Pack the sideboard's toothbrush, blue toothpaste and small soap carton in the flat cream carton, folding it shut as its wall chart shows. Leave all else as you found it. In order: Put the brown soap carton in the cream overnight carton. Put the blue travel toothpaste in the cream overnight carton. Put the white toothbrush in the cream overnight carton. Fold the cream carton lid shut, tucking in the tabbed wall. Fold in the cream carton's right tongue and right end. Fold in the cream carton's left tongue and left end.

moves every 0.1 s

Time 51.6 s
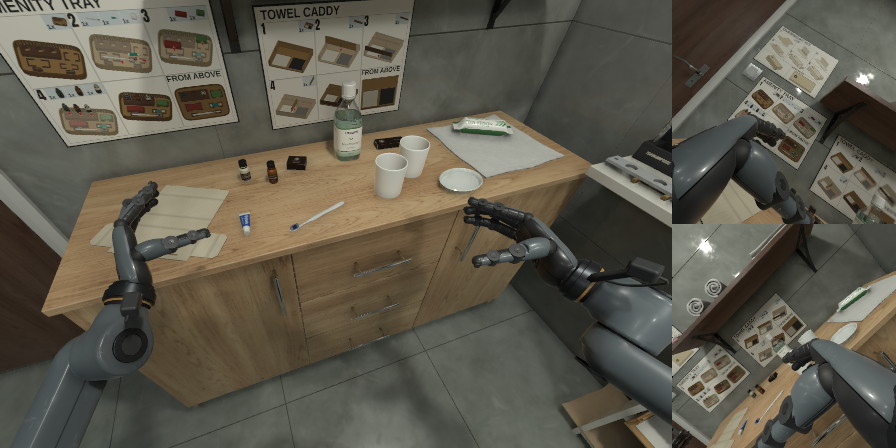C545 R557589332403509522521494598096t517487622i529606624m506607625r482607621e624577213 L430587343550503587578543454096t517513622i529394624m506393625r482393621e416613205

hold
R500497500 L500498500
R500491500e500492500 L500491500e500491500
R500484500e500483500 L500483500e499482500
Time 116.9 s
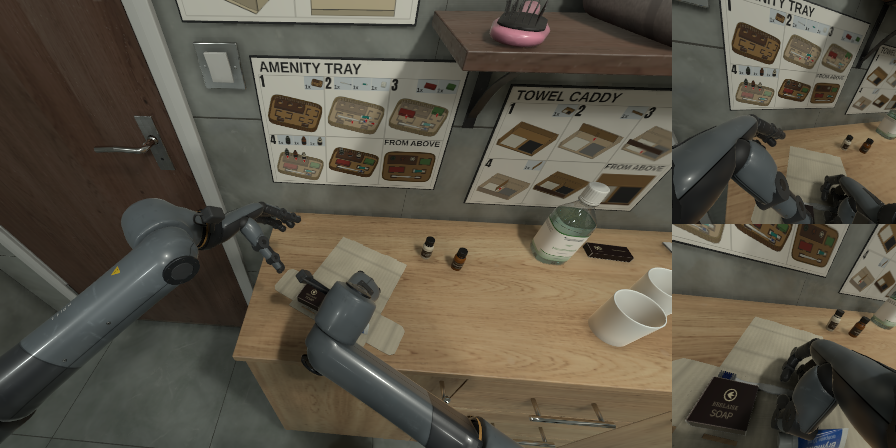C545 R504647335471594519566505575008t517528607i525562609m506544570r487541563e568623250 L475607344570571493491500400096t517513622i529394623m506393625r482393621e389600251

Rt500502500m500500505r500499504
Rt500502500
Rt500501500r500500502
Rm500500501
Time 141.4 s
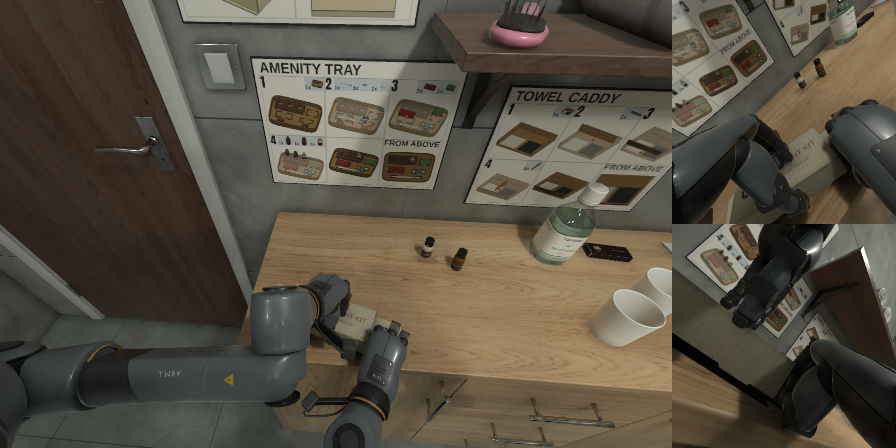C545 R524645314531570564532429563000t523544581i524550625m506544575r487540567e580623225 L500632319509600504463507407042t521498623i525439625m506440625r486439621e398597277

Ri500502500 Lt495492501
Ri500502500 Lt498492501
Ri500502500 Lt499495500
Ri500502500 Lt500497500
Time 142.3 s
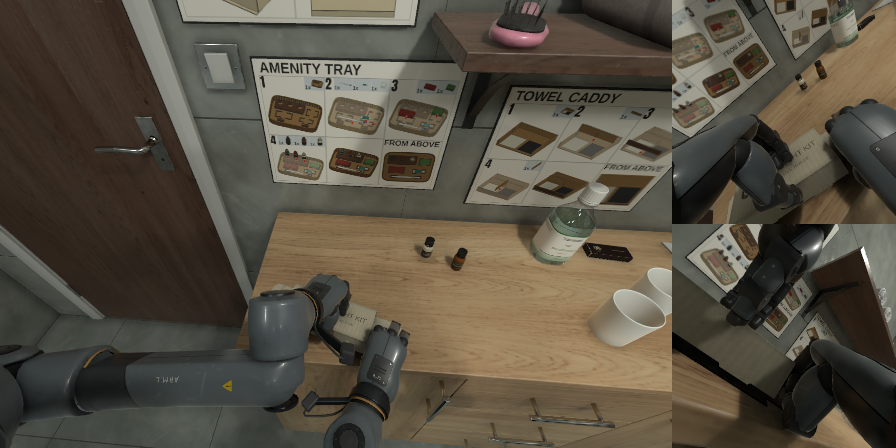C545 R524645314531570564532429563000t523544581i524550625m506544575r487540567e580623225 L500632319511599509463513408032t516489624i525439625m506440624r486439621e397598275

Ri500502500 L499504499514499494500m500498501
Ri500502500 L500503500511499495500m500497502
Ri500502500 L502503503506500497500
Ri500502500 L503502507m500497501
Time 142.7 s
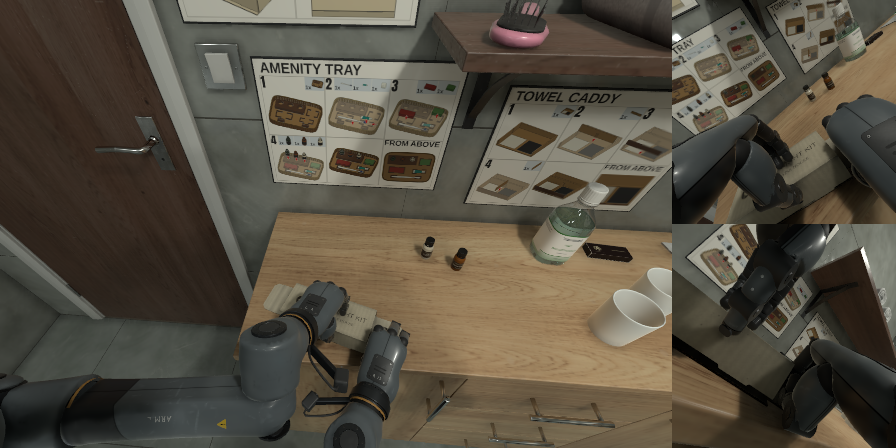C545 R524645314531570564532429563000t523544581i524550625m506544575r487540567e580623225 L501633319517595525466529411033t516489624i525439625m506439625r486439621e395600268

L503502508
L503502507m500498500
Ri500501500 Lt499501500m500500499
Lt499499500m500501499
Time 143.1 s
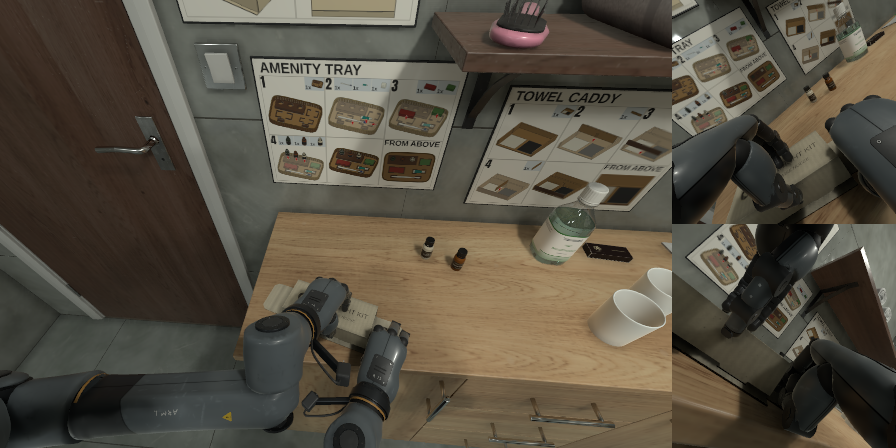C545 R524645314531570564532429563000t523544581i524550625m506544575r487540567e580623225 L501633321517595525466529411034t516489624i525439625m506438624r486439621e396600269

Lt499497501m500502500
Lt500494501m500503500
L501501502t500493501m500504501
L501501503
L501501504
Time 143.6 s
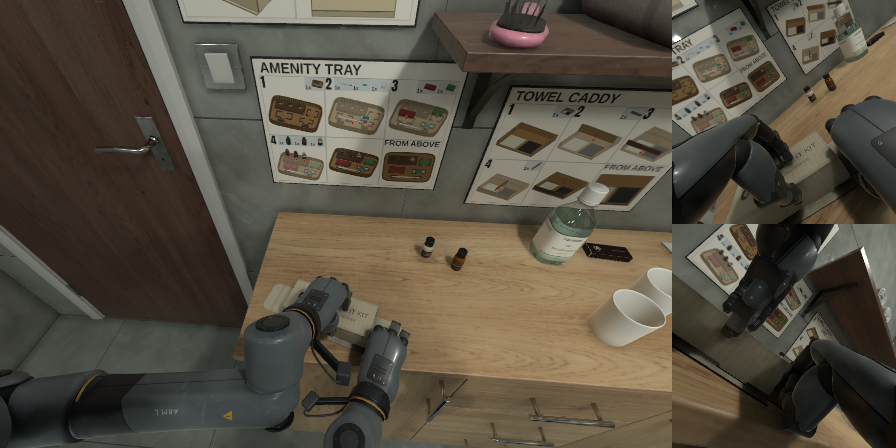C545 R524645314531570564532429563000t523544581i524550625m506544575r487540567e580623225 L502633321517595525466530411032t515488625i525439625m506440626r486439621e396600269

Lt501502498m500500498
Lt501506498
Lt501507498m500499498
Lt500506498m500500498
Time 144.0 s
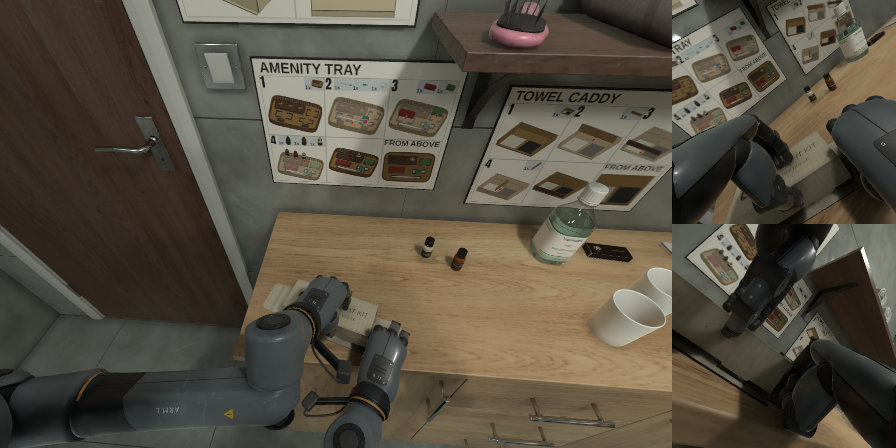C545 R524645314531570564532429563000t523544581i524550625m506544575r487540567e580623225 L502633322517595525466530411036t516492623i525439625m506440623r486439621e396600269

Lt500498500m500499500
Lt500495501m500500502
Lm500501502
Lm500502502
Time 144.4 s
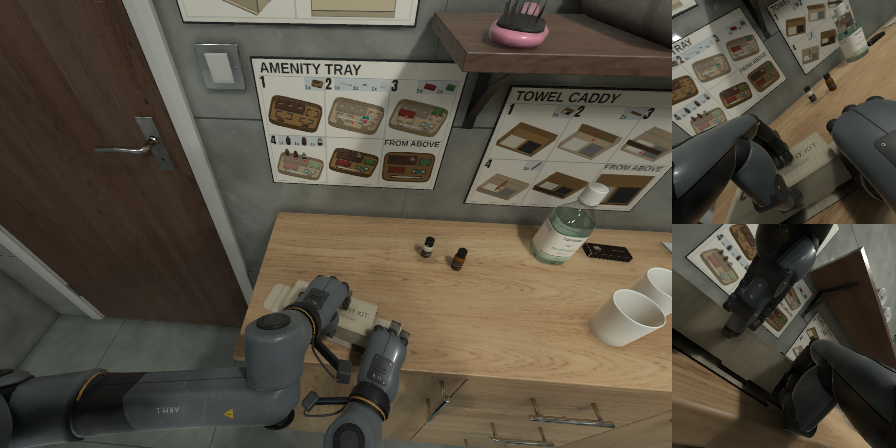C545 R524645314531570564532429563000t523544581i524550625m506544575r487540567e580623225 L502633322517595525466530411035t516491624i525439625m506440624r486439621e396600270

L500503501t500496500m500501502
Lt499494500m500500502
Lt499493501m500498502
Lt499493501m500496501
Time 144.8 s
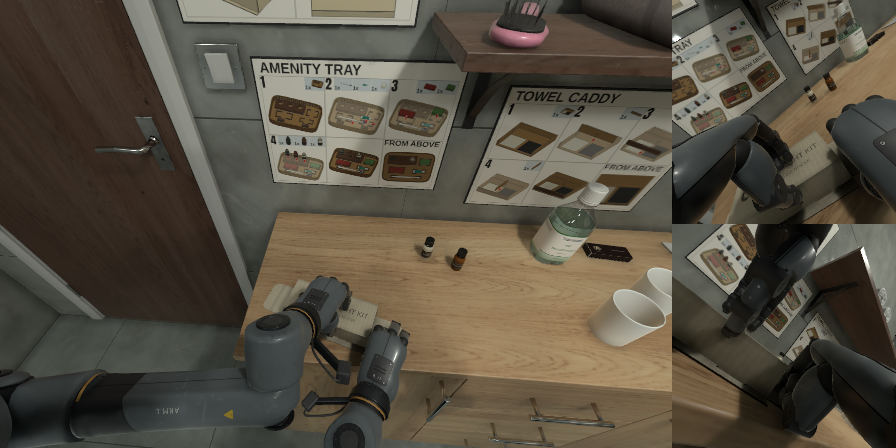C545 R524645314531570564532429563000t523544581i524550625m506544575r487540567e580623225 L502633322517595525466530411032t516489624i525439625m506441626r486439621e396600269

Lt499492501m500495500
Lt500496501m500496499
L501503501
L501505501t502506498m500505498
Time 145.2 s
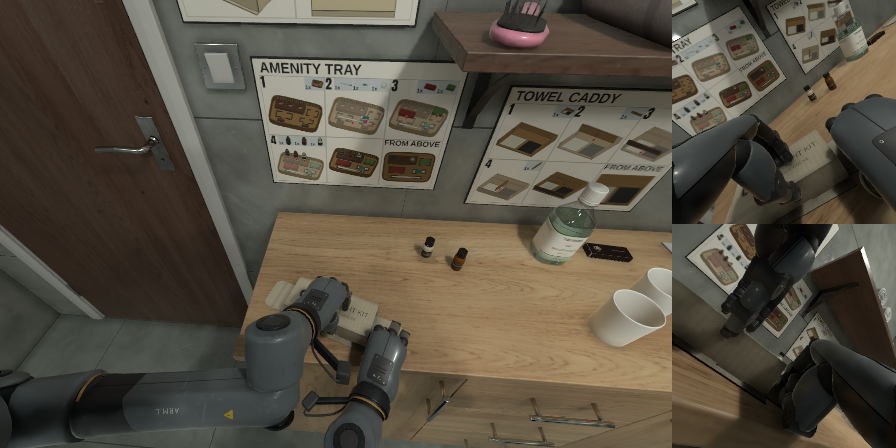C545 R524645314531570564532429563000t523544581i524550625m506544575r487540567e580623225 L502633322517595525466529411031t515485626i525439625m506436625r486439621e396600269

Ri500500499 L500506500t502511497m500507499
L500507500t503509498m500510499
L500507499t500504499
Lt499497500m500510499
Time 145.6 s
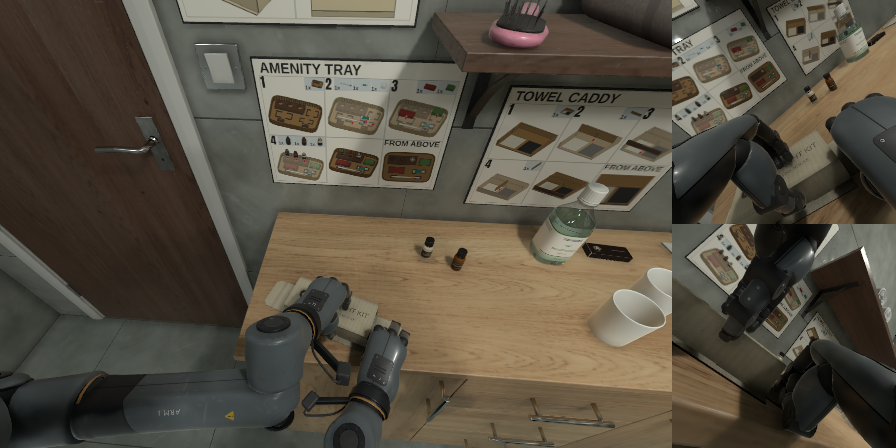C545 R524645314531570564532429563000t523544581i524550625m506544575r487540567e580623225 L502634322517595526466531411039t518495623i525439625m506439625r486439621e396600269

Lt499495501m500510498
Lt499495501m500510497
Lt500486500i501493500m500500498r499492500
R502499501499496500500i500500499 L500503499t500493500i502484500m500485498r499484500e500498504
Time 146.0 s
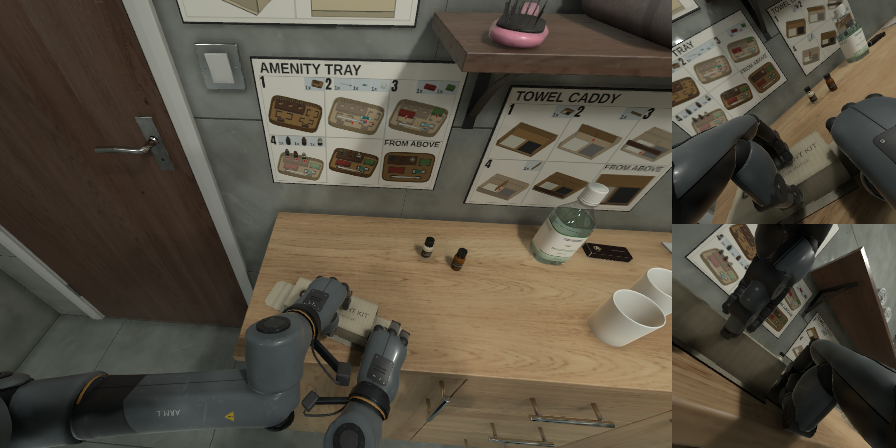C545 R524645314531570564532429563000t523544581i524550625m506544575r487540567e580623225 L502633322517595527466531411033t516488624i525438625m506440625r486438621e396600269

R502491501499492500500i500500499 L500496500t501501499i502480500m500476498
R499490494500493499500 L502491504494500502500t501511499i502480500m500472498r499484500
R494494485i500501500 L502492506490501504500t501516500i502481500m500477500r499484500
R493502483i500499500 L502495506487501505500t500518500i502482500m500483501r498481500
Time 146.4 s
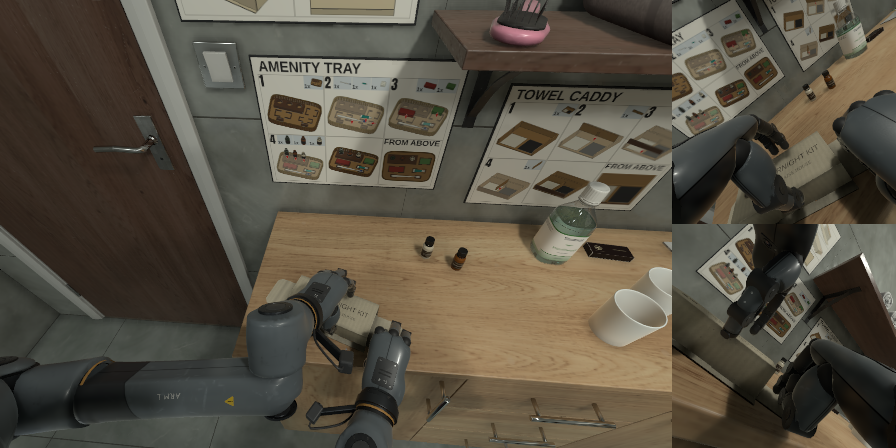C545 R523642311526570566526429565000t523544581i524548624m506544575r487540567e584621223 L502631322514597518464522409067t517494623i527413625m506410623r484416622e397598273

R494506489 L501497506486501506500t500517499i501486500m500486501r498479499
R498510496 L502498508486502506500t500513498i501490499m500488500r499486500
R500512500 L503498508486502506500i501493498r499492500
R500509500 L502498505490501504500r500495500
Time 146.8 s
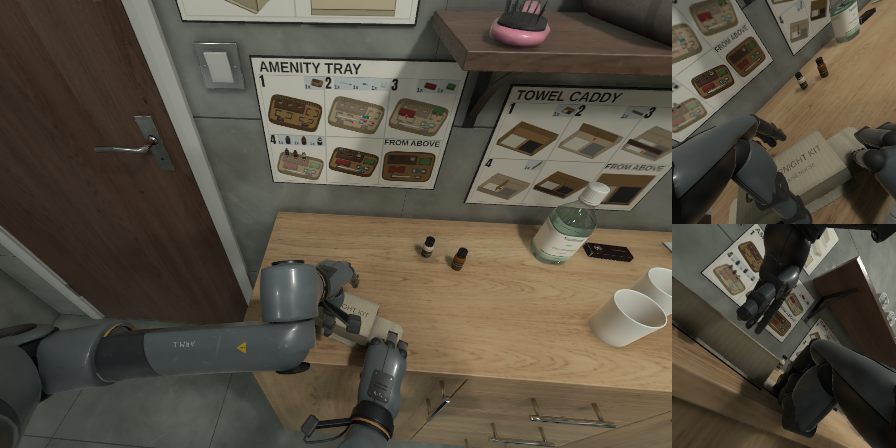C545 R522645308527570566526428565000t523544581i524549624m506544575r487540567e584622222 L502630325506600497461500408096t517512622i529397624m506394624r482396621e401596282

R501507500i500498499 Lm500499500
Ri500496499
R501506502498500500500i500497499 Li500499500
Ri500494498
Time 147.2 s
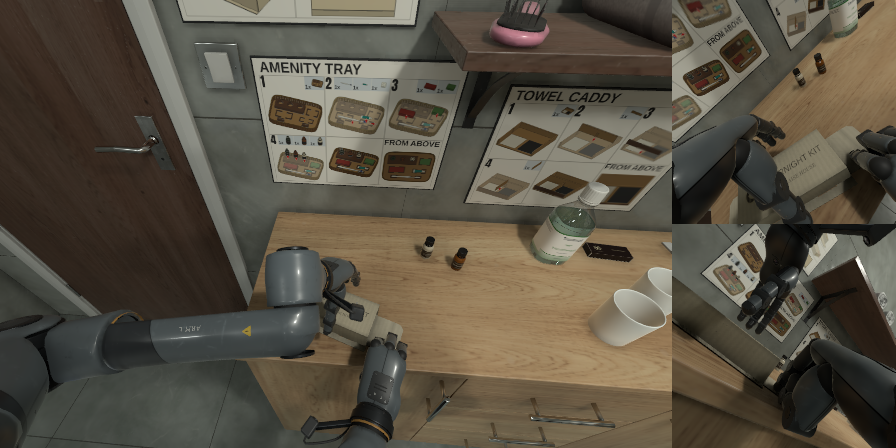C545 R522645308526570566526429565000t523544581i524551625m506544575r487540567e584622222 L502630325505600494461496408096t517513622i529394623m506393624r482393621e403595284

Ri499493498
hold
hold
Ri499493498
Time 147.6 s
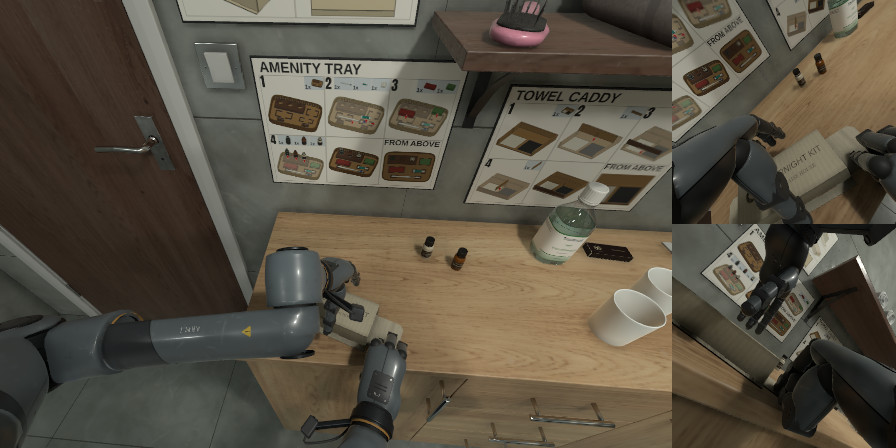C545 R522645308526570566527429565000t523544581i524550625m506544575r487540567e584622222 L502630325505600494461496408096t517513622i529394623m506393624r482393621e402595284

hold
Ri499492497
Ri499492497
hold
Ri499491496
Ri499490496 L501501501t500498501i499505502m500503501r500502500
L501506501t500493502i499512502m500508501r501507500
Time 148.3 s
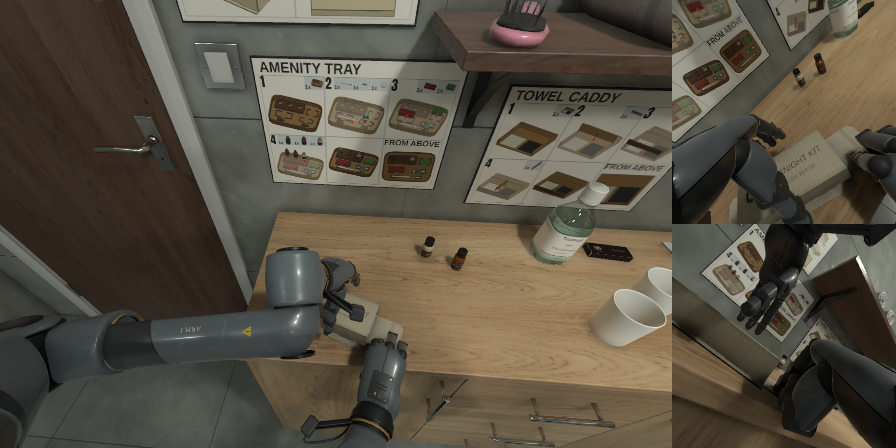C545 R522645308526570566527429565000t523544581i524549624m506544575r487540567e584622222 L503630325505600494461496408096t517512622i529396624m506394625r482394621e402595284

R501508501i499490496 L502513501500501500500t500488502i498516501m500512500r501511500
Ri499491497 L502516501t500486501m500511500r501511500e499501498
L501515502500501500500t500490500i500502499m500510499r501510500
Ri499490496 L500511501i500497500m500505500r500504500
